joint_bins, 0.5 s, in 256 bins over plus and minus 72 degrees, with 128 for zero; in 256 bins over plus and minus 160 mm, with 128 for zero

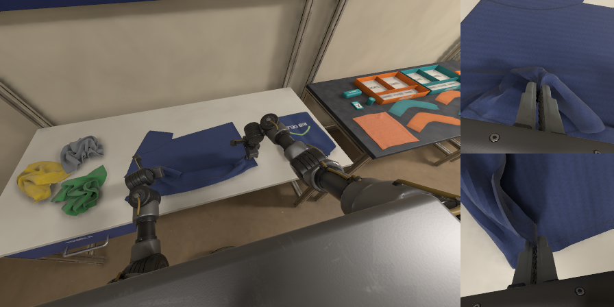R joints 40 14 -26 57 -74 -64 -3, 591 -235 868, 13 0 -99, 99 2 13, 3. L joints 10 -9 4 89 11 -57 -16, 606 238 887, 64 1 -77, 2 -100 0, 6. Torso joints 915. Base. Head -14 54. Camera 121 -18 1601, 57 -14 -81, -25 -97 0

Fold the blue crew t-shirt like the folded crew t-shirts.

121 136 124 155 113 131 153 2 118 132 117 154 142 112 124 16 128 128 128 128 128 128
